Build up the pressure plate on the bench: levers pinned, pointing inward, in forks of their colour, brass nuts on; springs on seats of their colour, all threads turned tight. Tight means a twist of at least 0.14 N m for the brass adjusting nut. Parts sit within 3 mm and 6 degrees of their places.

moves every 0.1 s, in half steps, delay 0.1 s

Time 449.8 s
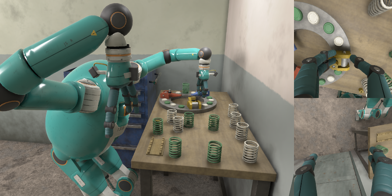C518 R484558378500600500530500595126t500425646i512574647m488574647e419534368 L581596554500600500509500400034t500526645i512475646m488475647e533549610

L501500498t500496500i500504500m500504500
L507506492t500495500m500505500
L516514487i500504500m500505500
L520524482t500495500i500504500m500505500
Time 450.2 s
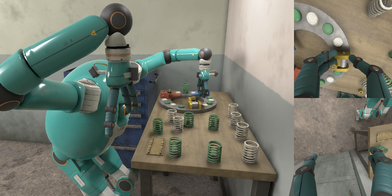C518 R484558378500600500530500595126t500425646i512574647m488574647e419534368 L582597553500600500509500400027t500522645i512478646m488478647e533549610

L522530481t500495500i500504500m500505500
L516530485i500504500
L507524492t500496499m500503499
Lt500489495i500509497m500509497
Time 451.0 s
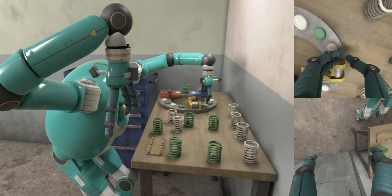C518 R484558378500600500530500595126t500425646i512574647m488574647e419534368 L586604550500600500509500400013t500516645i512485646m488486646e538553606

L501510498
L501520498
L500524500
L500520500
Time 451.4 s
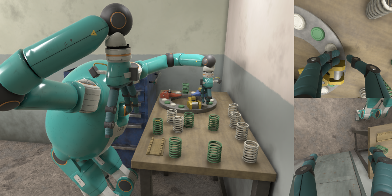C518 R484558378500600500530500595126t500425646i512574647m488574647e419534368 L587607550500600500509500400016t500517645i512484646m488485647e538554606

L500516500
L500512500
L498508499
L494502500
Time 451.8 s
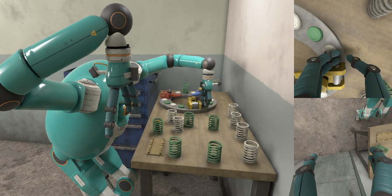C518 R484558378500600500530500595126t500425646i512574647m488574647e419534368 L587610550500600500509500400016t500517645i512484646m488485647e538555606

L492500499
L494498500
L496500500
L498500499
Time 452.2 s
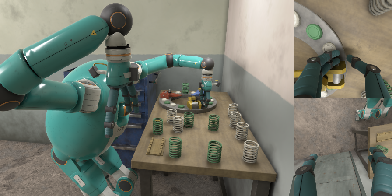C518 R484558378500600500530500595126t500425646i512574647m488574647e419534368 L585610549500600500509500400016t500517645i512484646m488484647e537555607

L498500499
hold
hold
hold
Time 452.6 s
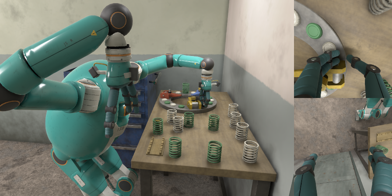C518 R484558378500600500530500595126t500425646i512574647m488574647e419534368 L585610549500600500509500400016t500517645i512484646m488484647e537555607

hold
hold
hold
hold
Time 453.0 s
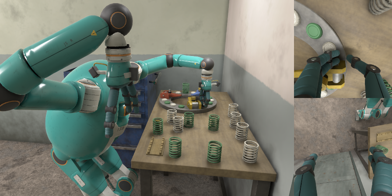C518 R484558378500600500530500595126t500425646i512574647m488574647e419534368 L585610549500600500509500400016t500517645i512484646m488484647e537555607

L506492500t500508500i500492500m500491500
L508482501t500510500i500490500m500490500
L504466500m500491500
L496450494500498500500
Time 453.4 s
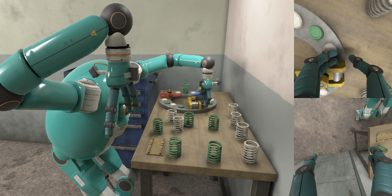C518 R484558378500600500530500595126t500425646i512574647m488574647e419534368 L586608549500600500509500400030t500524645i512477646m488477647e537554607

L469438474500494500500
L441434448500488500500
L420448429500484500500e515482478
L410466421500484500500e519482471
